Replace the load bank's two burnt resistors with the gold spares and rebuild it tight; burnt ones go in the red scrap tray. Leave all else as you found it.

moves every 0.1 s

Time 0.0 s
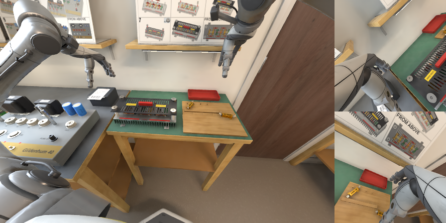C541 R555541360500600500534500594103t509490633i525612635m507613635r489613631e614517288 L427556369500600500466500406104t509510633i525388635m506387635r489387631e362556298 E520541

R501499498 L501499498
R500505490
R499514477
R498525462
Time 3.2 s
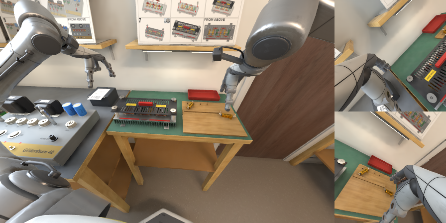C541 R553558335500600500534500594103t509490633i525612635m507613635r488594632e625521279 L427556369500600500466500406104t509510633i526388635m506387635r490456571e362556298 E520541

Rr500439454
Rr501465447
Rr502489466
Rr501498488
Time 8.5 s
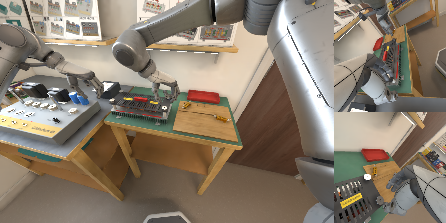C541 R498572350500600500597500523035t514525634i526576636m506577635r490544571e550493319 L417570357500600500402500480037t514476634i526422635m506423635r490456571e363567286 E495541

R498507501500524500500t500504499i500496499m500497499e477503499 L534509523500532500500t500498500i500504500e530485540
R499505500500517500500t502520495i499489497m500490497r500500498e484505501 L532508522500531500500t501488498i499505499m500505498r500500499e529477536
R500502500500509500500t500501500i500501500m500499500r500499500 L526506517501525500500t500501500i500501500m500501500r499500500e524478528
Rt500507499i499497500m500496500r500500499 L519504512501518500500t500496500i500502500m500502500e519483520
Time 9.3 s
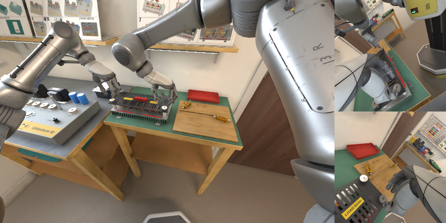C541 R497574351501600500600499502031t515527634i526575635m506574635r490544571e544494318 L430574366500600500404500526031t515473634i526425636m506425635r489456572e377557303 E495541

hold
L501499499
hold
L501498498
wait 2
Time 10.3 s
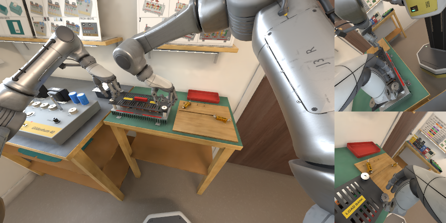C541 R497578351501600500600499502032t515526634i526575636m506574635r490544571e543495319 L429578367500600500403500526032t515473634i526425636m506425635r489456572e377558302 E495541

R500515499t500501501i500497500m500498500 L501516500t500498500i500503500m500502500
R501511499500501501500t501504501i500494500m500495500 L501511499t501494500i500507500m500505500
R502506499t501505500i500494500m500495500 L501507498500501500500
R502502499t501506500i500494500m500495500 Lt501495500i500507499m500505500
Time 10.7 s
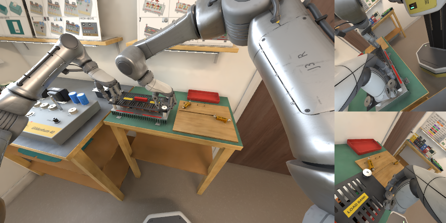C542 R497583351500600500600500501022t515530634i526569636m506570636r490544571e543498321 L429583367500600500404500527022t515468634i526431636m506430635r489456572e376561301 E495541

R501500499t501505500i500494500m500495500 L501500499500500500500t500499500i500507499m500505500
Rt501504500i500499500m500498500 Li499502500m501500500
Rt500505498i499496498m500497498 Lt501490497i498505498m500504498r500500499
Rt501515495i498491497m500493497r500500497 Lt502480494i498509497m500508496r500500497
Rt502523491i498486495m500488494 Lt503474491i498513495m499512495
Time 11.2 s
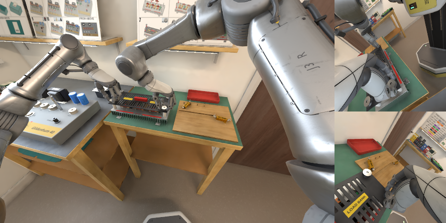C541 R497583351500600500600500501018t516534634i526568636m506568635r490544570e543498321 L429583367500600500404500526018t516467634i526433636m507431635r489456570e376562301 E495541

R501499499501496500500t502524491i498486495r500500497 L501498499500496500500t502475491r500500497
R501499499501477500500t502524491i497485495m499487494r500500497 L502498499500476500500t502476491i497514495r500500497
R501499498500455500500t502523491m499488495r500500497e514484492 L501498498500455501500t502476491m500512495r500500497
R501498498500444500500t502524492i497486496r500500497 L501498497501444500500t502475491r500500497
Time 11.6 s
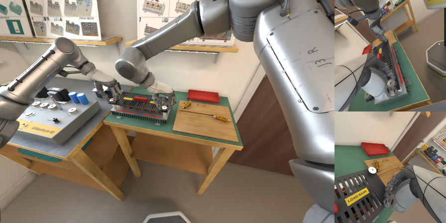C542 R497583351500600500595500532016t516535634i526567636m506567635r490544566e545495319 L429583366499600499400499495017t516466634i526433635m506432635r489456566e370562295 E495541

R502498498500441500500t502523492r500501497 L501498498501442500500t502476491r500499497
R502499499500441500500t502523492r500501497e542489494 L501498498501442500500t502476491r500499497
R502499499500441500500t502524492i498486495r500501497 L502499498501442500500t502476491r500499497
R502499498500441501500t502524491m500489496 L502499498501442500500t502476491
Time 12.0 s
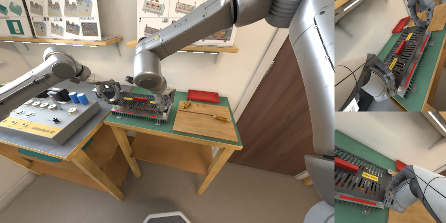C541 R497583351500600500540500592016t516534634i526566636m506567635r490545562e561489317 L430583366499600499436499424017t516466634i526433635m507432635r489455562e361560284 E495541

R502499499500441501500t502524491r499501498e562511498 L502499498501442500500t502476491r500499498
R503499499500442501500t502524491 L502498499501442501500t502476492
R502499499500447501500t501519494i498490497m500492497 L501498499501445501500t501482494i498510497m500510496
R502498499500465501500t500506498i499497499m500497499r501500501 L501498499501464501500t500494498i499504499m500503499r500500501
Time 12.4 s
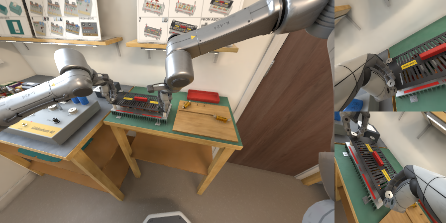C541 R497583351501600500461501592016t516534634i527566636m506567635r489546560e585495316 L430582366500600500510500401017t516466634i526433636m507431635r489454560e365560289 E495541

R502498499500489501500t500499500i500501500m500501500r501499501 L501497498500489501500t500501500i500500499m499500500r500501501
R500498498500520501500e481489500 L499497498499520501500i500499500m500499500
R500497498500544500500m500501500 L499496498499544500500
R499497499500556500500t500499500i499500500 L498497498500556500500t500501500i500499500m500500499
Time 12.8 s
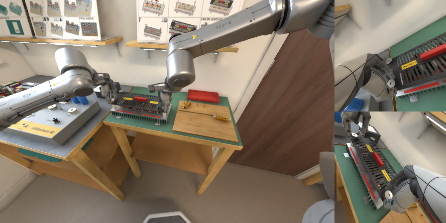C541 R497582350499600499478500597020t516532634i527569636m506569636r490545561e581493315 L430582366499600499493499400021t516467634i526431636m506429636r489455561e363560287 E495541

R499498499500559500500t500497500i499502500m500502500e436487503 L498498499501558499500t500503500i500498500m500498500
R501500500501559499500t499495500i499506499m500504499r500499503 L500499500501558499500t499504500i499498499m500497499
R501500500501560498500t499497500i500505499m500505499r500499506 L501498500500558499500
R501500500500560499500m501502500r500499506 L501499500500559499500i500498500m500499500r500500502
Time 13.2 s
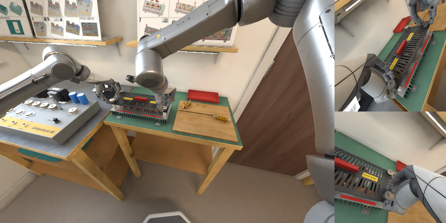C541 R497582351499600500557500582029t515528634i526573635m506574635r490544564e558490317 L429582366499600500423499436028t515471634i525428635m506426635r489455561e362559285 E495541

R501501500500560500500t500503500i500498500m501498500r500500507e456516509 L501499501500560499500t500498500i500501500m500501500r500501510
R501502500500559499500t501505500i499496500m500496500 L502500501500559499500t501495500i500504500m500504500
R501501499499555499500t501505500i499496500m500495500 L502499500500555499500i500505500m500504500
R501501498499536500500t501504500i500496500m500495500 L502499499499537500500t501496500i500504500m500504500
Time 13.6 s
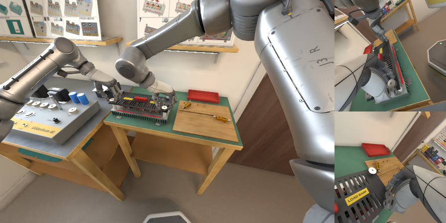C541 R497582351500600501599500514022t515532634i525570635m507571635r490544571e544496320 L429582367501600501401501513022t516467634i525430635m506429635r489456571e373560298 E495541

Rt500499500i500496500m501500500 Lt500502500i501500500m500504500
R501499498500503500500i500496500m500501500 Lm500504500
Rt500501500i499500500m500499500 L501499498500501500500t500499500i500501500m500499500
Rt501510497i499496498m499494498r500500499 Lt501491498i499505499m500502499r500500499
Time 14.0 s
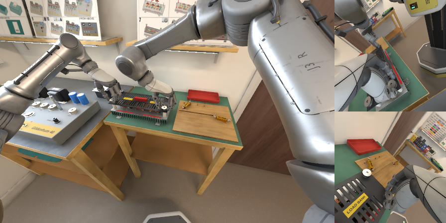C541 R497583351500600500600500501022t515531634i526568636m507570636r490544571e543498321 L430582367500600500403500526022t515470634i526431636m506431635r489456571e375559301 E495541

Rt501516496i499493498m499492497r500500497 L501499499t501485496i499507498m500505497r500500497
R501499499500496500500t501513496 L501499499500496500500t501488497m500505498
R501499498500477500500t501513496i499493498r499500497e504491495 L501499498500476501500t501488497m500505498r500500497
R501499498500455500500t501513497r499500497 L500499498500455501500t501487496i499506498m500506498r500500497
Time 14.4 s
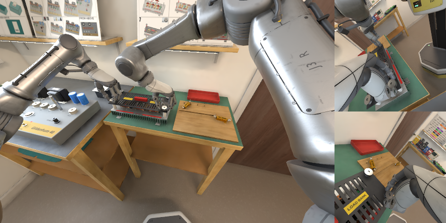C542 R497583351500600500599500514017t516534634i526568635m506568635r489544568e543497320 L429583366500600500401500514018t516467634i526432635m506432634r489456568e373559298 E495541

R501498497501444500500t501513496r500500497 L500498497501444500500t501486496i498507498r500500497
R502499498501442500500t501515496i499492498m500493498r500501497e533485492 L501499498501442500500t501486496i498508498m500507498r500500497
R502499499500441500500t501516495i498491497m500492497r500501497 L501499498501442500500t501485496i498509498m500508497r500499497
R502499499500441500500t501516495r500501497 L502499498501443500500t501485495i498510497r500499497e487498481
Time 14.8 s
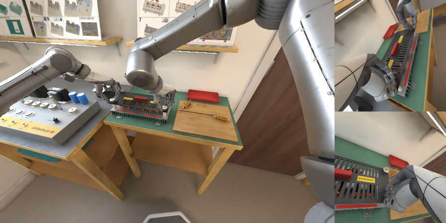C541 R497583351500600500566499575017t516534634i526568635m506568635r489545564e556490317 L429582367499600499415499447018t516466634i526432635m506432635r489456565e362558285 E495541

R503499499500441501500t501516495r500501497e557502497 L502499498501443500500t500486496r500499497
R503499499500442501500t500516495 L502499498501443500500t500486496
R503499499500442501500t500516495r500501498 L502499498501442500500t500486496i498509497r500499498
R502499499500447501500t500512497i499494498m500495498r500501499 L502499499501446500500t500490497i499507498m500506498
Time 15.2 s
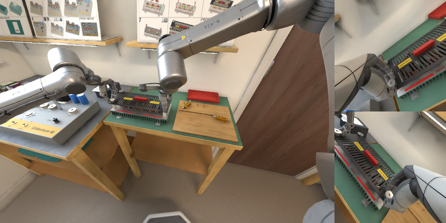C541 R497583351500600500489500599017t516534634i525568635m506568635r489546561e580493316 L430582366500600499480499402017t516465634i526432635m507431635r489455561e362558285 E495541

R502498500500465501500t500504499i500498499m500498499r500500501e536518500 L501498499501464501500t500496499i500503499m500502499r500500501
R502498500500489501500t500499500i500501500m500501500 L501498499500488501500t500501500i500499500m500499500
R500497499500520501500 L500498498500519501500
R500497499499544500500m500501500 L499497498500544501500i499499500m500499500
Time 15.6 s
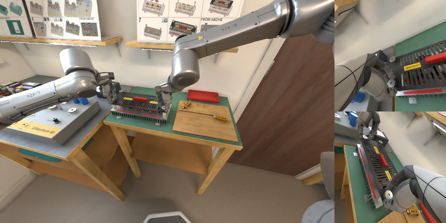C542 R497583351500600500454500589020t516533634i525570635m506569635r489546562e586495315 L430582366500600500518500402020t516467634i527431636m507430635r489455562e364558288 E495541

R499497499500556500500t500499500i500501500m500501500e440480502 L498497498500556500500t500501500i500499500
R499499499500560500500t500497500i500502500m500503500 L498498499500558499500t500503500i500497500m500498500
R500500500501560499500i500503500 L500499500500557499500i500497500e500502500
R501500500500560499500i500501500r500499501e441503505 L501498501500557499500m500498500
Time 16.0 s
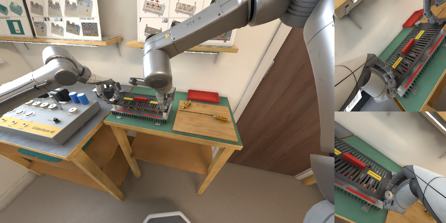C541 R497582351499600500539501592025t515530634i525572635m506572635r489546562e563489317 L429582366499600500436499423026t515469634i526427636m507427635r489455562e360556283 E495541

R501500500500560499500t500499500r500498504 L501498501500558499500r500501501
R500500499500559499500t500502500i500498500m501499500r500498509 L502498500500558499500t500499501i499503500m500502500r500502510
R501502499500559499500t501504500i500495500m501495500 L502501500500559499500t501496501i499506500m500505500
R501502500500556499500e473523512 L502500500499556499500i500506500m500505500
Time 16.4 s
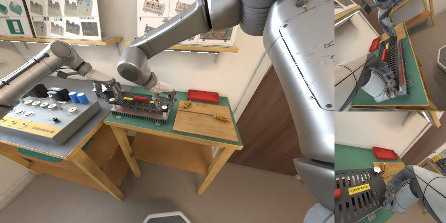C541 R497582351500600500594500534023t515531634i525570635m507571635r489544570e546494319 L429582367500600501400500493024t515469635i525429636m507428636r489457570e369558294 E495541

R501501500500537500500t501504500i500495500m500495500 L503499499499537500500t501494500i500502500m500501500
Rt500503499i500499499m500499499 L502498498t500498499i500503499m500501499
Rt501509498i499497499m499495498r500500498 L501498497500503501500t501491497i499505498m500503498r500500499
R500499497t501515495i499494498m499492496r500500497 Lt502485495i499508498m500507498r500500497
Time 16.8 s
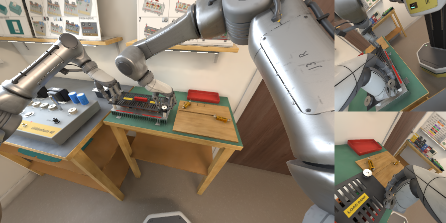C542 R497583351500600501600500502019t516533634i526569635m507570635r489544570e543498321 L429582366500600500403500526019t516467635i526432635m506430635r489457572e375558300 E495541

Rt501515495i499492497m499491496r500500497 Lt502481494i499509498m500508497
R501499498500497500500t501515496i499491498m500491497r500500497 L501498499500496500500t502482494m500508497r500500497
R502499498500477500500t501515496r500500497 L501499498500477500500t502482494r500500497
R502499497500456500500t501515496r500500497 L501499498500455500500t502482494i498508497r500500497
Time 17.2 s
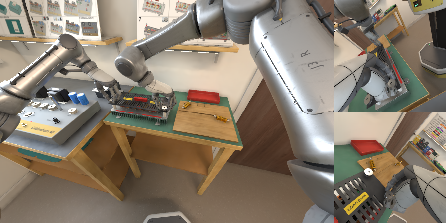C542 R497583351500600500599500514017t516534634i526567635m507568635r489544566e544496320 L429582366500600500401500514017t516465634i526432636m507431635r489456567e373558298 E495541

R501499497500444500500t501516495r500501497e524483491 L501499498500444500500t501483494r500500497
R501499498500441500500t501515495i498492497r500501497 L501499498501442500500t501483494r500499497
R502499498500441500500t501515495r500501497 L501499498501443500500t501483494r500499497
R503499498500441500500t501515495e549495496 L502499498501443500500t501483495r500499497
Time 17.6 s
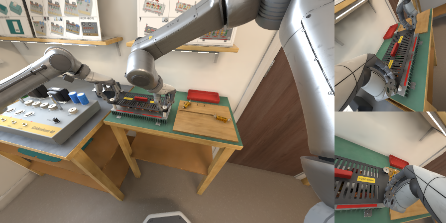C541 R497582351500600500558500581017t516534634i526568635m507569635r489545562e557490317 L429582366499600499421499439017t516465634i526432635m507431635r489456563e361556284 E495541

R503500498500441500500t501515495r500501498 L502499499501443500500t501484495
R503500499500442501500t501515496 L502499499501443500500t501483495r500499498
R503499499500442501500t501515496r500501499e562518499 L502499499501443501500t501484495
R503499499500447501500t500511497i499494499m500494498 L502499499501446501500t501488496i499507498m500506498e521507530
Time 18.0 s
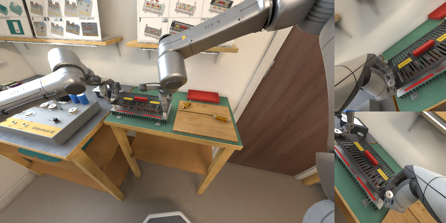C541 R497583351500600500479500598017t516534634i526568635m507569635r489546560e580493316 L430582366500600500490500401017t516465634i526432635m507431635r489454561e361556285 E495541

R502499499500465501500t500504499i500498500m500498500 L501498499501465501500t500496499i500502500m500502500
R502498500500489501500t500499500i500500499m500500499r500499500 L500497499500489501500t500501500i500499500m500499500r500501501
R500498499500520501500i500500499m500501500e482489502 L499497499499520501500
R500498499499544500500i500501500 L499497498499544500500i500499500
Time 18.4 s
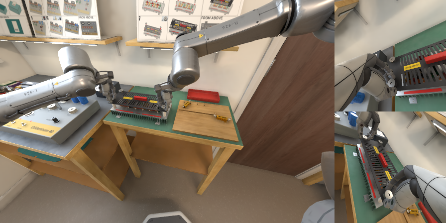C542 R497582350500600500460500592020t516533634i526570635m507570635r489545560e586495315 L430581366500600500509500400021t516467634i526430636m507429635r489455561e363556288 E495541

R499497499500556500500t500499499m500501500e440479504 L498497498500555500500t500501500i500499500m500499500
R499498499500559500500t500497500i499503500m500503500 L498499499501558499500t500502500i500497500m500498500
R500499500501559499500 L500499501501557499500t500503500i499497500m500497500
R501500500500559499500r500500502e441503505 L501499501500556499500i499497499m500497499
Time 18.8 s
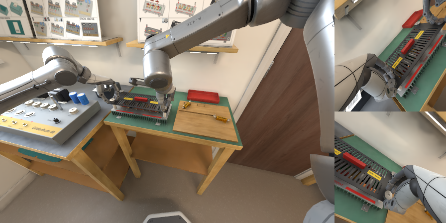C541 R497582351499600500539501592025t515531634i526572635m507573636r489545560e563490317 L429582366499600500436499423026t515469634i526427636m507427635r489455562e360555282 E495541

R501501500500560499500t500498500r500499505 L501498501500557499500t500502500i500499500m500499500r500500501
R500501499500560499500t500501500i500499500m500497499r500498511 L501499500500558499500t500498500i500503500m500502500r500501510
R500502499500559499500t501504500i500495500m500494499 L502500500500559499500t501495500i500504500m500504500
R501502500500555500500m500495500e473522511 L502500500499556500500i500506500m500505500
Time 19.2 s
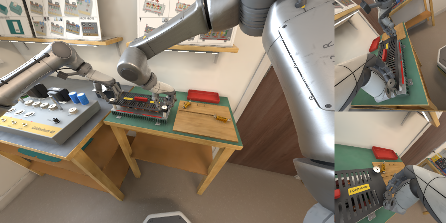C541 R497582351500600501594500533023t515531634i525571635m507570635r489543570e546494319 L429582367500600501400500494023t516468634i526428635m507427635r489457570e368557294 E495541

R501501500500536500500i500495500m500496500 L503499499499537500500t501496500i500505500m500504500
Ri500499500m500499500 Lt500500499i500501500m500499500
Rt501509498i500498499m500496498r500501498 L501498497500503500500t501492498i499502499m500501499r500500499
Rt501515496i499495498m500493497r500500497 L500498498t501486496i499505498m500504498r500500497
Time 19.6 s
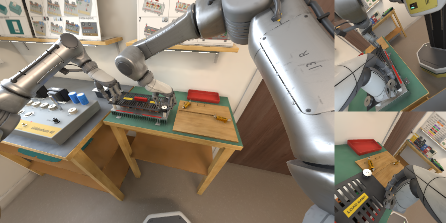C542 R497583351500600501600500502020t516533634i526569636m507569636r489544571e542497321 L429582366501600500403501526021t516467634i526431636m507429635r489456571e374557300 E495541

Rt501515495i499492497m500492496r500500497 Lt502482495i499507498m500507498
R502499499500497500500t501515495i498490497m499490496r500500497 L502498499500496501500t501484495i499507498m500507498r500500497
R502499498500477500500t501515496r500500497 L502499499500477501500t501484495i499508498m500507498r500500497
R502499498500456500500t501515495i499492498m500491497r500500497 L501499499500455500500t501483495r500500497
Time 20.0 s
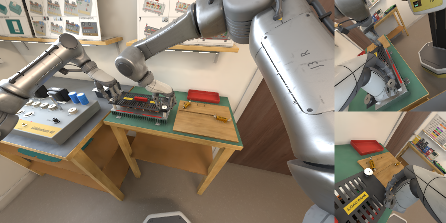C542 R497583351500600500599500514017t516534634i525568635m506568635r489544567e543496320 L429582366500600500401500514018t516465634i526432635m507431635r489456567e372557297 E495541

R501498498500444500500t501516495m500492497r500501497 L501498498501444500500t501484495r500500497
R501499498500441500500t501516495r500501497e532484492 L501499498501442500500t501484495r500499497
R502499499500441500500t501515495i498492498r500501497 L502499498501443500500t501484495r500499497
R502499498500441500500t501515495r500501497 L502499499501444500500t501484495m499507497r500499497
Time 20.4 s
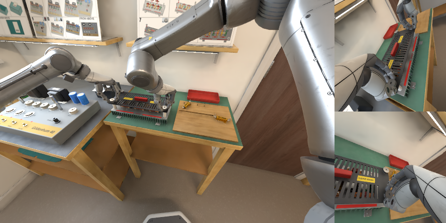C541 R497583351500600500558500581017t516534634i526568635m506568635r489545563e556490317 L429582367499600499421499439018t516465634i526432635m507430635r489455563e361555284 E495541

R503499499500441501500t501515495 L502500499501444500500t501484495
R503499499500441501500t501515496r500501498e562510498 L502499499501444500500t501484495r500499498
R502499499500442501500t501515496r500501499 L502499499501443500500t501484495
R502499499500447501500t501512497i499494498m500494498 L501499500501446500500t501488496i499506498m500505498
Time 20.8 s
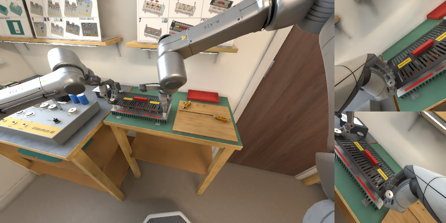C541 R497583351500600500489500599017t516534634i526568635m506568635r489546560e580493316 L429582366500600500478500402017t516465634i526432635m506431635r489454561e361554284 E495541

R502498500500465501500t500504499i500498499m500498499 L501498500501464500500t500496499i500502499m500502499r500500501
R502498500500489501500t500499500i500501500m500500499r500499501 L501498500500489501500t500500499i500499500m500499500r500501501
R500497499500519501500m500501500e482489499 L499497499499520501500t500499500
R499497498500543501500t500500499 L499497498499544501500t500499500i500498500m500499500
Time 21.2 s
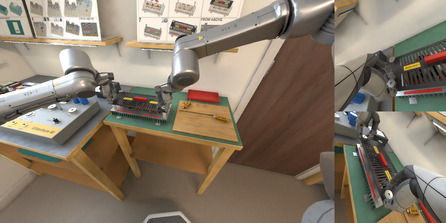C542 R497583350500600500460500592021t516533634i526570636m506569635r489545561e586496315 L430582366500600500509500400021t516467634i526431635m506430635r489455561e363554287 E495541

R498497498500556500500t500499499i500501500m500501500 L498497498500555500500t500500499m500499500
R499499499500560499500t500497500i500503500m500503500e435487504 L498499499500557499500t500502500i500497500m500497500
R500500500500560499500 L500499501500556498500t499503500i500497500m500496500e500504500
R501500500501560499500 L501498501500556498500m500498500
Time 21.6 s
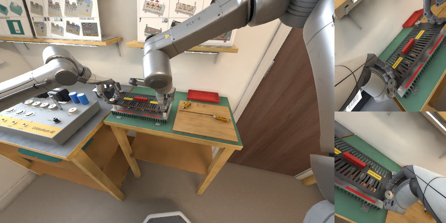C541 R497582351499600499539501592025t515531634i526573636m506572635r489545561e563489317 L429582367499600500436499423025t515469634i526427635m506426635r489455561e360553282 E495541

R501500500500559499500t500498500r500499505 L501499500500557499500t500503500r500501503
R501501500500559499500t500501501i500497500m501498500r500498510e456516508 L502499500500559499500t500499500i499502500r500501510
R501502500500559499500t501504501i500494500m501495500 L503500500500560499500t501496500i499505500m500504500
R500501499500556499500i500494500m500495500 L503499500499556499500r500500506
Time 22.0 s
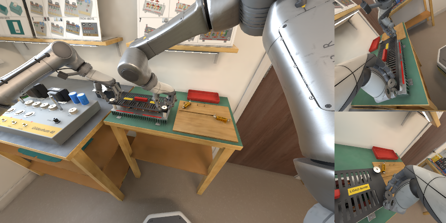C541 R497583351500600500594500533023t515531635i526570636m507571635r489543570e546494319 L429582367500600501400500494025t515469634i526429635m506427635r489456570e368556293 E495541

R500500499500536500500t501505500i500494500m500495500 L502499499499536500500t501496500i500505500m500504500
R501500499500515500500t500504499i499498499m500498499 L502498498499515500500t500501500i500500499m500504500
Rt501510497i499496498m500495498r500500499 Lm500504500
Rt502517495i498493498m499493497r500500497 Lt500499500i500501500m500499500
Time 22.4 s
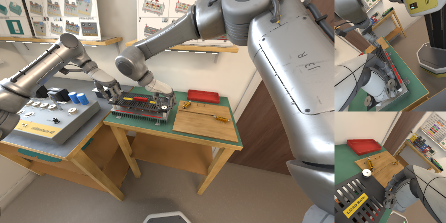C542 R497583351500600500600500501020t515532635i526568636m507569636r489543571e542498321 L429582366500600500403500526021t515468634i526430635m506431635r489456571e374557300 E495541

R501499499500496500500t502518494i498491497m499492496 L501499499500496500500t501493499i499504500m500502499r500500499
R501499498500476500500t501518494i498490497m499491496r500500497 L501499499500477501500t501488497i499507499m500505498r500500497
R501499498500455501500t501517494m500492497r500500497e514484492 L500499498500456501500t501489497
R501498497500444501500t501517495r500500497 L500499497501444500500t501488496i499507498m500505498r500500497
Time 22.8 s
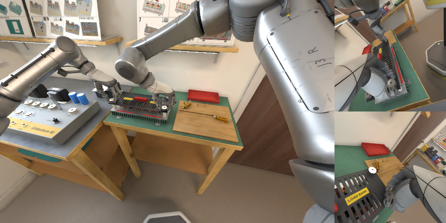C542 R497583351500600500595500532017t516534634i526568635m506568635r489543567e545495319 L429582366499600499400499496019t516466634i526431636m506431635r489456569e369556294 E495541

R501499498500442500500t501517495r500501497 L501499498501441500500t501487496i499508498m500506498r500500497
R502499498500441500500t501517495r500501497 L502499498501443499500t501486496i498509497m500508497r500500497
R502499498500441500500t501517495r500501497e549495495 L502499498501445499500t501486496i498510497r500500497
R502499499500441500500t501517495r500501497 L502499498501445500500t501485495r500499497
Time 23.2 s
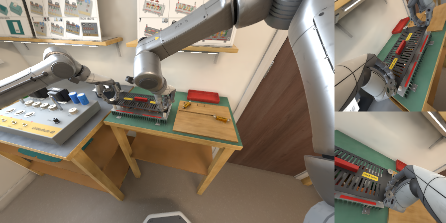C541 R497583351500600500549500587017t516534634i526568636m507568635r489544563e562490317 L429583367500600499427499431018t516465634i526431635m506431635r489456566e360553282 E495541

R502499499500441501500t501517495 L502499498501444500500t501485495r500499497
R502499499500442501500t500517495r500501499e563518499 L502500499501443500500t501485495r500499497
R503499499500446501500t500513496i499493498m500494498 L502499499501445501500t500489497i499507498m500506498
R502499499500465501500t500504499i500498499m500498499 L502498499501464501500t500496499i500502499m500502499r500500501
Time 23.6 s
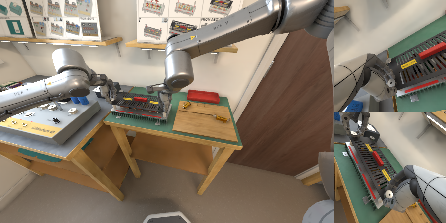C541 R497583351501600500461500592017t516535634i526568636m507569635r489546561e585495316 L429582366501600500507500400018t516465634i526431635m506431635r489455561e362553287 E495541

R501498499500489501500t500499500i500501500m500500499r500499500 L501498499500489501500t500500499i500499500m500499500
R500497499500520501500m500501500 L500497499500520501500t500500499
R499497498500544501500t500499500m500501500e456480501 L499497499500544500500i500499500m500499500
R499497499500556500500i500501500 L498497498500555500500t500500501i500499500m500499500
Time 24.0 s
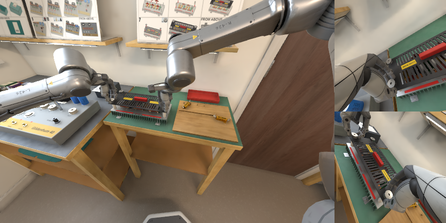C542 R497582350500600500468500595021t516532634i526570636m507570635r489545561e581493315 L430582366499600500499500400021t516467633i526430635m506430635r489455563e361553284 E495541

R499498499500559499500t500497500i500502500m500502500e435486503 L498498499500556499500t500502501i500497500m500497500
R500500500500559499500t499496500i499504500m500504500 L500498501500556499500t500503500i499498500m500497500
R501500500501559499500 L501498501500555499500i499498500
R501501500500559499500i500501500m500501500r500500503e449509507 L502499500500556499500t500502500i500499500m500501500r500501503
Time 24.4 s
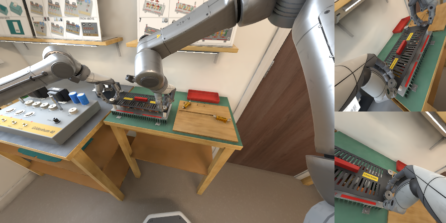C541 R497582351499600500556500583028t515529634i525574636m507574635r489545561e558490317 L429582367499600500422499437027t515469634i525427635m506426635r489455563e360552283 E495541

R501501500500560499500t501503500i500496500m500498500r500499511 L502499500500559499500t500499501i500502500r500501508
R501501500500560499500t501506500i500494500m500495500 L501499500500560499500t500497501i500505500m500505500
R501502499500556500500i500493500m500495500 L502500500500556499500t501496500i500505500m500505500
R501501499500536500500t500502500i500493500m500495500 L503499499499536500500t501494500i500501500m501500500
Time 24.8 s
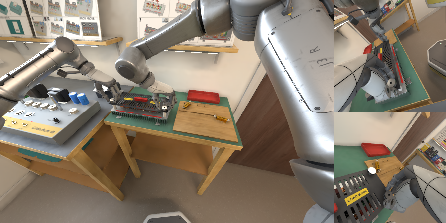C542 R497583351500600501599500514021t516533635i526569636m507570635r489544571e544497320 L429583367501600501401500513022t516467635i526429636m506430636r489456571e371555297 E495541

Rt500499500i500499499m500495500 L502499498499515500500t501495500
Rt501505499i500497499m500499500 L501498497t500496499i500503499m500502499
R500499498500500500500t501513497i499494498m500497498r500500498 Lt501490496i499507498m499507498r500500498
R500500499500496500500t502518494i498490497m500494496r500500497 L502499499500496501500t501484494i499510498m499510497r500500497
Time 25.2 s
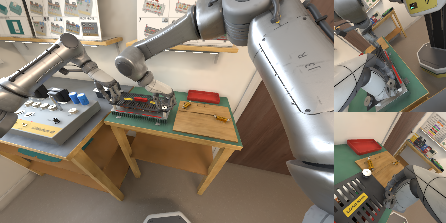C541 R497583351500600501600500502018t516534635i526568636m507569636r489544571e543498321 L429583367501600500403501526020t516466635i526431635m507430635r489456571e374555300 E495541

R501500499500477500500t502518494i498488496m500492496r500500497e503492495 L501499499500477501500t501485495i499507498m500508497r500500497
R501499498500456500500t501517494r500500497 L501498498500456501500t501488497i499505499m500505499r500500497
R501498498500444500500t501517495i498489497r500500497 L500498497500444500500t501488497r500500497
R501499498500442500500t501516495r500500497e534485493 L501499498501441500500t501487496i498506498m500507497r500500497
